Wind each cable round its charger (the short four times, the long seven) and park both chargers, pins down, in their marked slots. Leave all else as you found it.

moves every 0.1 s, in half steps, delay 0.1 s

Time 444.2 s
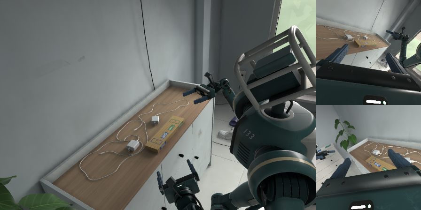C530 R530645516409512461462509592110e617697506 L502659406482507598595476519110e563694313

hold
R500496500 L500496500
R500486500e500486500 L500486500e500486500
R500472500e500472498 L500474500e502472500
R500462500e500460500 L500462500e502460500
R500452500e498456506 L500452500e496456498
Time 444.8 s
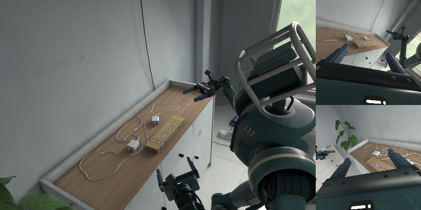C530 R530641516409512461462509592110e617694506 L503654406482507598595476519110e562691313

R500450500e498454508 L500448500e492456498
R500454500e500456504 L500454500e496458500
R500460500e500460500 L500460500e500460500
R500460500e500460500 L500460500e500460500
R500460500e500460500 L500460500e500460500
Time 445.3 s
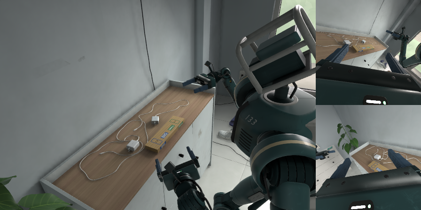C530 R530628516409512461462509592110e617682507 L502642406482508598595476519110e561680313

R500460500e500460500 L500460500e500460500
R500460500e500460500 L500460500e500460500
R500462500e500462498 L500462500e502462500
R500460500e500460498 L500460500e502460500
R500460500e500460498 L500460500e502460500
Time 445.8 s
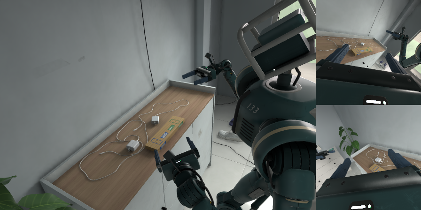C530 R530616516409512461462509592110e617669507 L502630406482508598595476519110e561667313

R500460500e500460498 L500460500e502460502
R500464500e502462494 L500464500e506460502
R500474500e503466488 L500474500e510464501
R500488500 L500488500
hold
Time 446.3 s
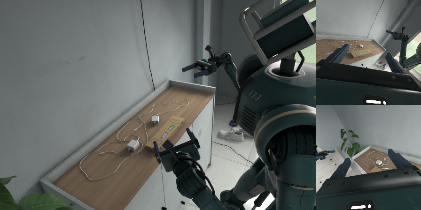C530 R530608516409512461462509592110e617660505 L503622406482507598595476519110e563657313

hold
hold
hold
hold
B501498497
B503493491
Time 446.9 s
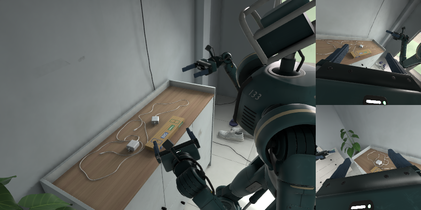C530 R530608516409512461462509592110e617660506 L502622406482507598595476519110e562658313

B506487483
B508480474
B510475467
B511471462
B513468458
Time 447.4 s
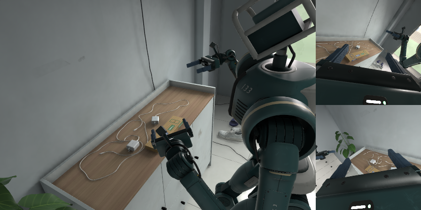C530 R538608531405512470471509595110e623660513 L501622425491507599596476510110e554658324

B514465454
B514464453
B513464454
B513466456
B512469459
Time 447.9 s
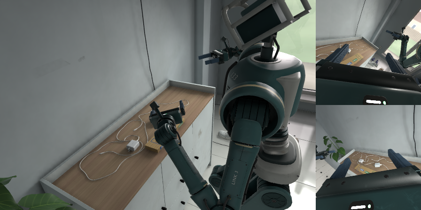C530 R557608560402512486487509599110e637660527 L502622462508508599597476494110e537658353

B511473464
B509478470
B507483477
B504489485
hold
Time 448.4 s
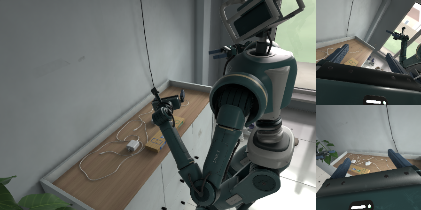C530 R572608578401512498499509600110e649660536 L506622487520508598595476483110e528658376

hold
hold
hold
hold
hold
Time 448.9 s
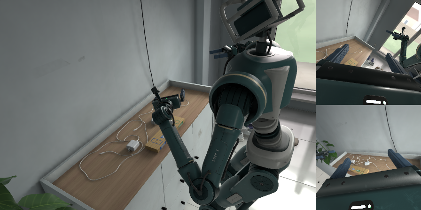C530 R573608578401512498499509600110e650660537 L506622487520507598595476482110e527658378

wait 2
R494498502504500500500
R484496507510500501500
R474494509518500503500e497494516
R463492512526498503500e497490524
R453488517534498502500e494486532
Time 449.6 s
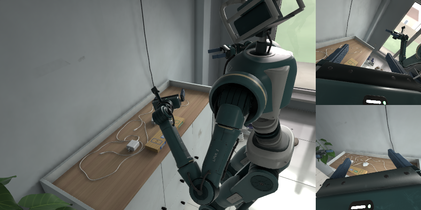C530 R570607579401511499499501600110e649659539 L506622487520508598595476482110e527658378

R443486517542500504500e490484537
R435486516550500503500e488482541
R427484514558500503500e487478545
R423486512564500502500e487472547
R418488509572500502500e489468549
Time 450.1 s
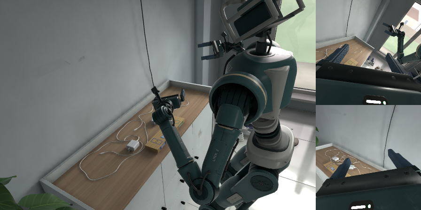C530 R553604584400509502499460592110e647655549 L506622487520508598595476482110e527657378

R420490505578500502500e489466551
R422494500584500499500e491462551
R424498496590498499500e491458549
R429504490592498499500e495454544
R439510485594498499500e498452540
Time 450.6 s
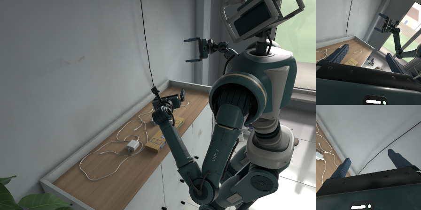C530 R531601585400505507498408539110e643644563 L506622487520507598595476482110e527658378

R447514483596496499500e500452536
R455518483594494501500e502450534
R465524482592494501500e504450530
R475530481588494499500e505452526
R483532479582492499500e507454522
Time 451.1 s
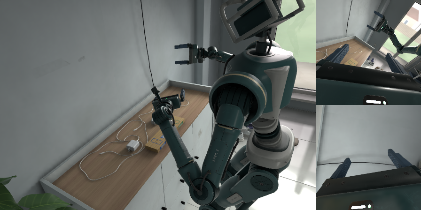C530 R517606581400499506498412453110e643631573 L506622487520508598595476482110e527658378

R491534482576492500500
R497532484566492498500
R501530486556490499500
R503528490546492499500
R506522494536494500500
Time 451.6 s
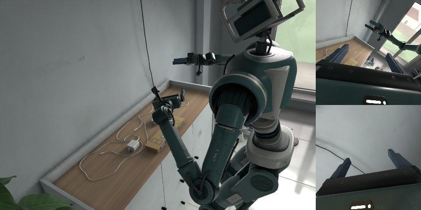C530 R515615576400499497503465406110e645619578 L506622487520507598595476482110e527658378

R506518494528494498500
R504510496518496499500
hold
hold
hold
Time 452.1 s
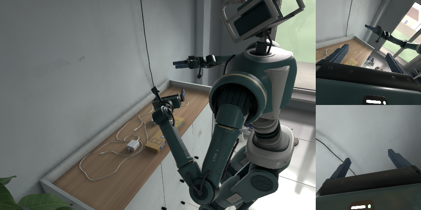C530 R516618575400500494506483402110e646617578 L506622487520508598595476482110e527658378

hold
L500496502502500498500
L498490506506500492500e498500504
L497482510509502485500e496502506
L493476512515502477500e495502510
L489468517518502469500e493504514
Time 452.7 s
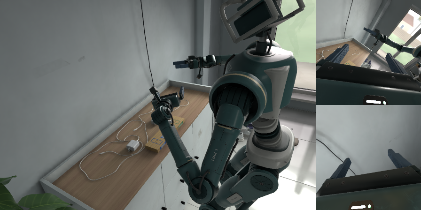C530 R516618575400500494506482402110e646616578 L506619489521501598593469480110e527658379

L481460519522502463500e491506519
L471456522526502456500e489506523
L459456522527500446500e487506525
L449458523527500440500e487506527
L435464526528500432500e486506533
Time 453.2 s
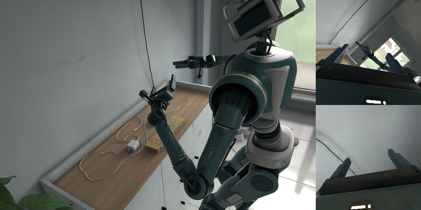C530 R516618575400500494506482402110e646617578 L496607495514468594569436467110e523659386

L422478530526498426500e484504535
L410496535520498421500e482502535
L400514542515496415500e480500539
L399538548511496411500e480500541
L399566558507496407500e478498543
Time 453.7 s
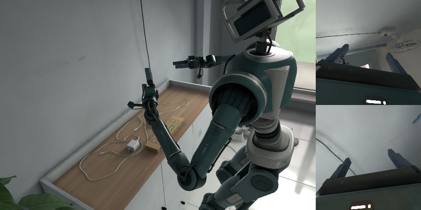C530 R516618575400500494506482402110e646617578 L475607505483453587517412455110e519660394

L408590565499496406500
L426614568491496404500
L446632569485498407500e480490543
L468646568479500409500e478488543
L494652566473500413500
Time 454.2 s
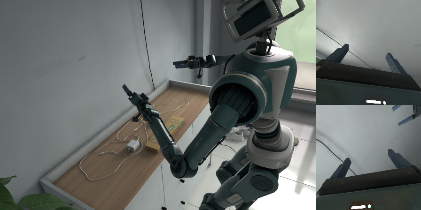C530 R516618575400500494506482402110e646617578 L455636522452489587444428460110e513658406

L518644565467502420500
L540622568462506430500e463470556
L552598563457512442500e462460564
L559578553455514452500e462454564
L562564537454514461500e463448560
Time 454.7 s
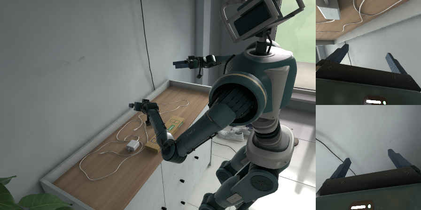C530 R516618575400500494506482402110e646617578 L463670539467547582407467481110e505652421

L557552519456514466500e469450552
L550538505458512470500e473452548
L542530496463510476500e478456541
L536520492467510480500e484460535
L527512488471508484500e488464529
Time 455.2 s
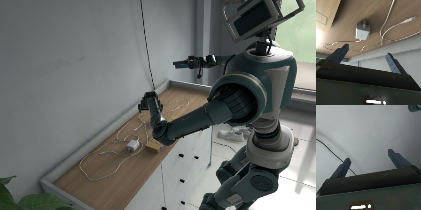C530 R516618575400500494506482402110e646617578 L476681541492581559400491499110e497639435

L521506487477506487500e489470523
L513504489481504491500e493476516
L510502491488502495500e495484512
hold
hold
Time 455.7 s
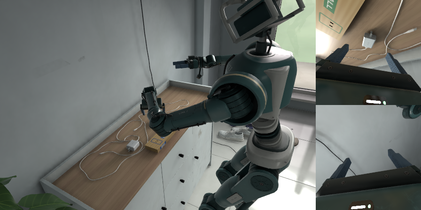C530 R516618575400500494506482402110e646617578 L481682538501590544400500503110e494632440

L500500500
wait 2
L500514504500502500460
L500532508
L501548510500504500500
L499554514500504500500
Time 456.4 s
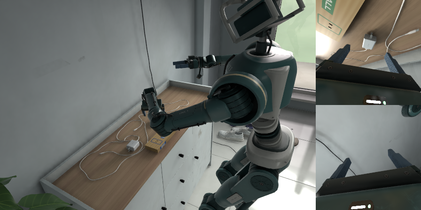C530 R516618575400500494506482402110e646617578 L481687540502590544400500505093e497633443

L499552516
L501546518500502500500
L501534514
L501522510
L500512506
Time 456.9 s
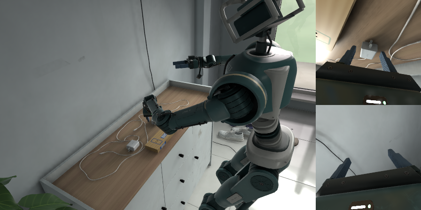C530 R516618575400500494506482402110e646617578 L481698543504590544400500507070e501635449

hold
hold
L500500500500500500460
L498500500500500500460
L500500500500500500460
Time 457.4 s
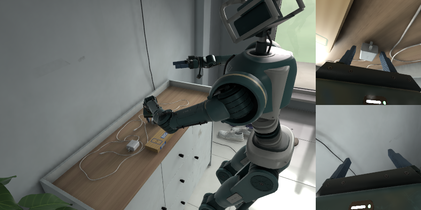C530 R516618575400500494506482402110e646617578 L481700544503590544400500507068e502636450

L500498500500500500460
L500500500500500500460
L500500500500500500490
L500500500500500500490
L500500500500500500490
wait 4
R500502500500500500460 L500472500
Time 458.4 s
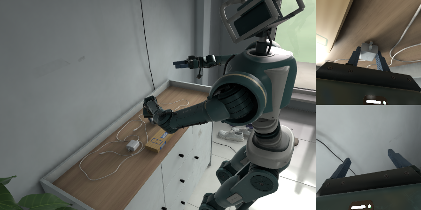C530 R516618575400500494506482402110e646617578 L481700544503590544400500507044e502636450

R500502500500500500460 L500440500
R502500500500500500460 L498408500
R502500500500500500465 L498390496500502502500e465460482
R500500500 L493380490508510508500e460460468
R498500498 L487384483517520517500e459468450
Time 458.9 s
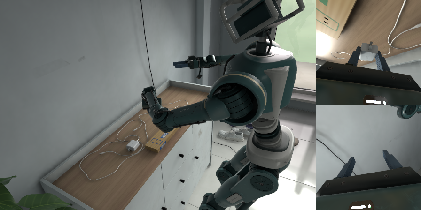C530 R516618575400500494506482402078e646617578 L480682544503590544400499507044e497630446

R494502494 L476402469528532528500
R487504489496498502500 L468418460536544538500
R477508477494494502500 L463432454540548542500
R466510466492490502500 L465442452543546544500
R453512449490486503500 L465444452543544548500
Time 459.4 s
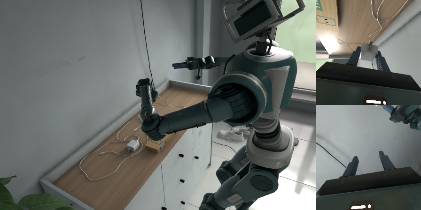C530 R513619572400499492508480402061e643619579 L474657536498575566412468534044e487627426

R444510431490484503500 L465444452541540552500
R437510417494480500500 L463442450539534556500
R437508405496478500500 L463442450539528560500
R445504405500478500500 L467444452539526558500
R453504405502476498500 L473448455539524556500
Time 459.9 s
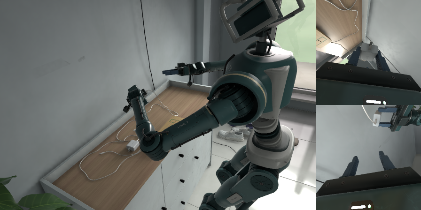C530 R498622553403496476525474407061e625625580 L465642523498544590454420538044e488629402

R461504416506478498500 L503462476531518544500e529544478
R468504426506482498500 L538480502520512531500e526542495
R477504445506486498500 L551492517511506515500
R488502463504492498500 L543498520504502506500
R495502482502496498500 L527502513
